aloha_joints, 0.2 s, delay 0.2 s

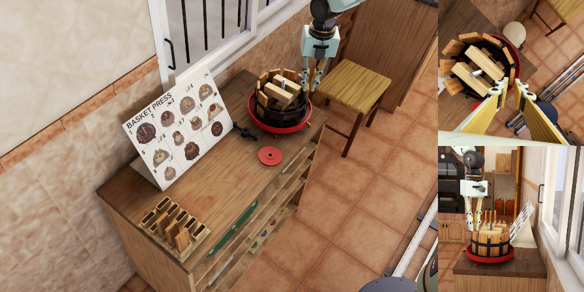R joints 17 42 94 0 44 37, 821 -249 1057, 0 0 -100, -81 -58 0, 17. Torso joints 216. Camera 375 819 2051, 41 -47 -78, -77 -64 -1
[0.303, 0.730, 1.636, -0.005, 0.772, 0.647, 0.10, 0.216]

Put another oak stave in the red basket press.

[0.233, 0.686, 1.677, 0.002, 0.776, 0.761, 0.10, 0.216]
